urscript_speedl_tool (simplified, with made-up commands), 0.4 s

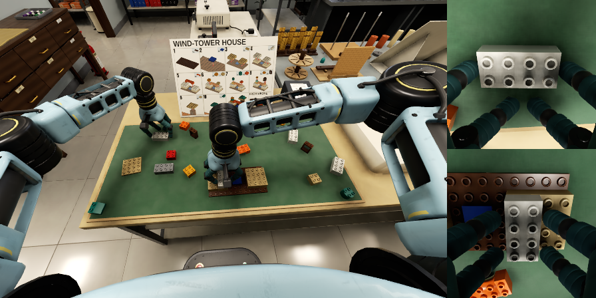R -1 467 238, -2 100 0, -99 -2 -10, 33, tips 18 -24 130, 19 25 131, -19 25 131, -19 -24 130. L -253 502 451, 0 100 0, -100 0 2, 64, tips 18 38 131, 19 -42 131, -19 -9 131, -19 13 131. Base. Head -4 54. Camera 532, 0 81 59, 100 0 0

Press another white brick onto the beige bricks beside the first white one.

right: speedl(in_tool([-0.007, -0.158, -0.077, 0.01, -0.01, 0.25]), a=5)
right: rq_move(126)
right: set_thumb([0.000, -0.014, 0.001])
right: set_index([0.000, 0.010, 0.000])
right: set_middle([0.000, 0.012, 0.001])
right: set_ring([0.000, -0.011, 0.000])
left: speedl(in_tool([0.000, 0.000, 0.000, 0.00, 0.00, 0.00]), a=5)
left: rq_move(116)
left: set_thumb([0.000, -0.009, -0.001])
left: set_index([0.000, 0.013, -0.001])
left: set_middle([0.000, 0.017, -0.006])
left: set_ring([0.000, -0.021, -0.006])
set_base([0.000, 0.000, 0.000])
set_head([0.00, 0.00])
